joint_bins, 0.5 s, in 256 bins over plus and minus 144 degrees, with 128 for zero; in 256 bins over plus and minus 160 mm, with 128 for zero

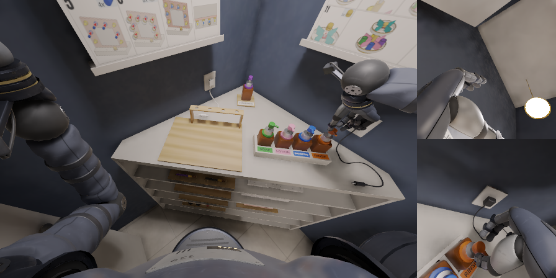R joints 130 74 -129 116 -113 104 -63, 444 -461 1034, 0 0 -100, 15 -99 0, 28, tips 15 25 124, 24 68 126, 7 68 126, -10 40 64, -21 38 59. L joints 30 12 8 141 -29 1 111, 344 219 1435, 32 -63 70, 20 -68 -71, 96, tips 15 12 123, 21 -106 124, 4 -106 125, -13 -107 122, -28 -104 102. Torso joints 689. Camera 126 -4 1394, 62 -3 -78, -4 -100 0

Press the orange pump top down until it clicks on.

128 128 128 128 128 128 127 26 128 131 128 128 123 128 128 124 128 128 128 127 128 128 127 128 128 128 128 128 128 128 255 128 128 128 128 128 128 128 128 128 128 128 128 128 128 128 128
